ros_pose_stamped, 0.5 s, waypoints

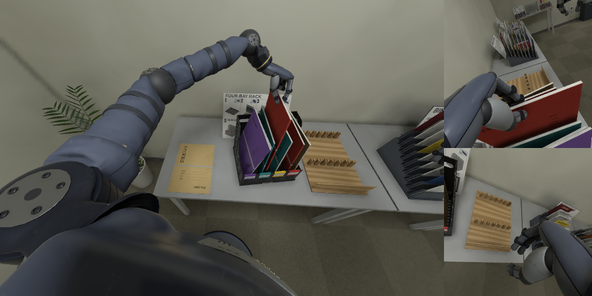R 514 -382 1247, -9 0 -100, 99 -5 -9, 22, tips 15 28 124, 23 65 125, 6 65 125, -10 40 66, -22 39 60. L 635 37 1215, -22 -29 -93, -52 84 -14, 0, tips 15 -37 124, 24 -52 126, 5 -53 125, -10 -43 56, -22 -42 50. Base. Head 26 54. Camera 116 31 1565, 52 25 -81, 43 -90 0
right_pose: {position: {x: 0.5135, y: -0.3822, z: 1.2468}, orientation: {x: -0.725, y: -0.687, z: 0.032, w: 0.029}}
right_gripper: {position: 0.0221}
right_thumb: {thumb_x: 0.0147, thumb_y: 0.0281, thumb_z: 0.1245}
right_index: {index_x: 0.0235, index_y: 0.0649, index_z: 0.1252}
right_middle: {middle_x: 0.0063, middle_y: 0.0655, middle_z: 0.1255}
right_ring: {ring_x: -0.0097, ring_y: 0.0397, ring_z: 0.0664}
right_little: {little_x: -0.0216, little_y: 0.0391, little_z: 0.0596}
left_pose: {position: {x: 0.6354, y: 0.0374, z: 1.2154}, orientation: {x: 0.255, y: -0.949, z: 0.114, w: 0.145}}
left_gripper: {position: 0.0005}
left_thumb: {thumb_x: 0.0151, thumb_y: -0.0373, thumb_z: 0.1244}
left_index: {index_x: 0.0244, index_y: -0.0525, index_z: 0.1256}
left_middle: {middle_x: 0.0051, middle_y: -0.0530, middle_z: 0.1252}
left_ring: {ring_x: -0.0100, ring_y: -0.0429, ring_z: 0.0560}
left_little: {little_x: -0.0220, little_y: -0.0420, little_z: 0.0505}
base: {forward: 0.0000, left: 0.0000, turn_left: 0.000}
head: {pan: 0.449, tilt: 0.950}

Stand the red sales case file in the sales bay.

right_pose: {position: {x: 0.5130, y: -0.3820, z: 1.2472}, orientation: {x: -0.725, y: -0.688, z: 0.032, w: 0.029}}
right_gripper: {position: 0.0220}
right_thumb: {thumb_x: 0.0146, thumb_y: 0.0282, thumb_z: 0.1245}
right_ring: {ring_x: -0.0097, ring_y: 0.0396, ring_z: 0.0661}
right_little: {little_x: -0.0213, little_y: 0.0392, little_z: 0.0591}
left_pose: {position: {x: 0.6324, y: 0.0341, z: 1.1740}, orientation: {x: 0.255, y: -0.949, z: 0.115, w: 0.144}}
left_gripper: {position: 0.0000}
left_thumb: {thumb_x: 0.0191, thumb_y: -0.0643, thumb_z: 0.1124}
left_index: {index_x: 0.0217, index_y: -0.0434, index_z: 0.1218}
left_middle: {middle_x: 0.0051, middle_y: -0.0440, middle_z: 0.1202}
left_ring: {ring_x: -0.0102, ring_y: -0.0423, ring_z: 0.0559}
left_little: {little_x: -0.0213, little_y: -0.0412, little_z: 0.0507}
head: {pan: 0.451, tilt: 0.951}
